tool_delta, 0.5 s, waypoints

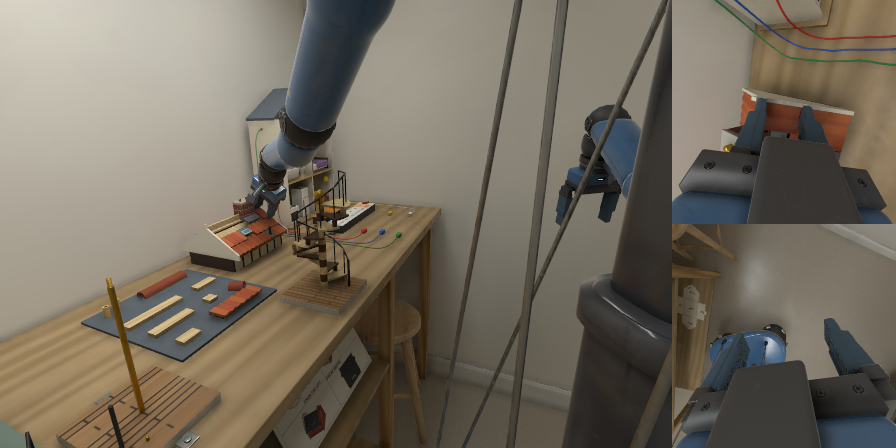R 576 283 842, 4 99 17, 100 -5 5, 94. L -231 298 1095, -30 77 56, 73 56 -38, 41. Base. Camera 1235, -1 31 95, 100 4 0

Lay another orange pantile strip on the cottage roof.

R500500500 L500500502504504500490 B500500500
